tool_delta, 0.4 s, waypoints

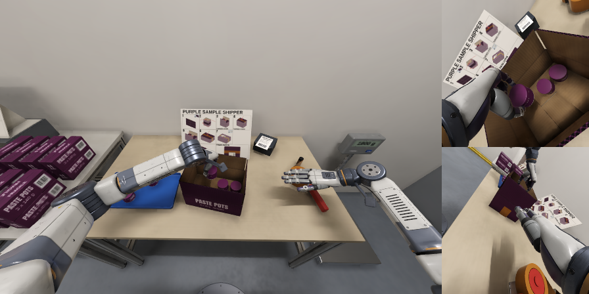R 352 562 330, -27 96 8, -92 -28 28, 28, tips 56 104 75, 27 143 97, 4 150 106, -17 144 98, -39 120 88. L -47 526 417, -9 100 3, -44 -1 -90, 32, tips 15 -14 124, 15 -78 125, 6 -45 63, -11 -42 56, -22 -42 51. Base. Head 0 43. Camera 688, 0 68 73, 100 0 0

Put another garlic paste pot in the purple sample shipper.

R500499500500500500501t500500500i499499501m500504495l500502497 L500486571500500500485t501482497i502518497m500500500r500500500l500500500 B500500500 E501500
